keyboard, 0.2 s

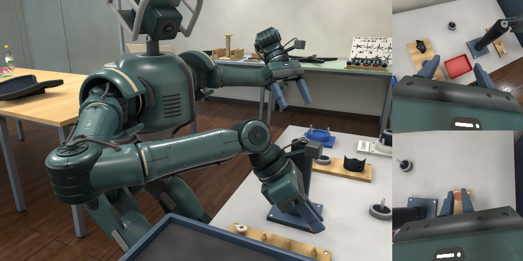R 223 376 511, 62 77 -17, -24 -2 -97, 18. L 274 240 870, 29 76 -58, -89 0 -45, 80. Base. Camera 1245, 0 35 94, 100 1 0

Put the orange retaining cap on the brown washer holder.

R> f17 s1 i1 q1 x17
